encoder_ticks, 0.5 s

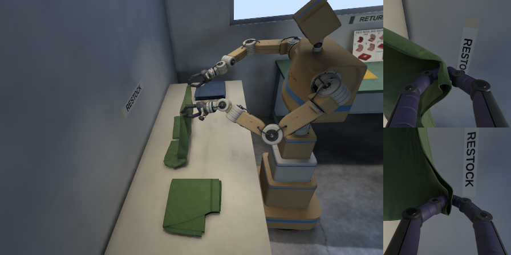R joints 85 34 -97 80 -7 -27 103, 694 -171 1138, 90 32 -30, 32 -1 95, 0, tips 0 -6 147, 0 9 147. L joints 47 12 -35 81 -1 -46 -137, 695 154 1137, 95 -16 -27, 29 11 95, 0, tips 0 4 147, 0 -12 148. Torso joints 585. Base. Camera 477 1081 1790, 15 -76 -63, -99 -10 -11
3015,2430,942,2961,1968,1742,3214,0,0,-6,147,0,9,147,2584,2186,1647,2968,2038,1523,490,0,0,4,147,0,-12,148,585,0,0,2048

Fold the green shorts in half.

2953,2525,893,3144,2001,1695,3160,0,0,27,124,0,-37,113,2426,2269,1650,3159,1968,1463,530,0,0,-29,123,0,34,114,588,0,0,2048
